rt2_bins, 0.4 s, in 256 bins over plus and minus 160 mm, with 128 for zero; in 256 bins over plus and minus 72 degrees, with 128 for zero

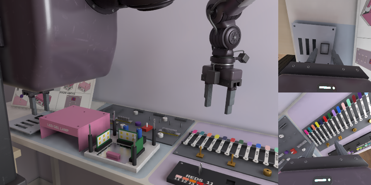R 475 -236 142, 0 0 -100, -41 -91 0, 67. L 301 413 49, 0 0 -100, 100 6 0, 47. Base. Camera -236 -415 375, 81 53 -27, 55 -83 1

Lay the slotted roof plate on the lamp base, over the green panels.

0 128 128 128 128 128 128 99 129 127 128 128 128 128 145 128 128 128
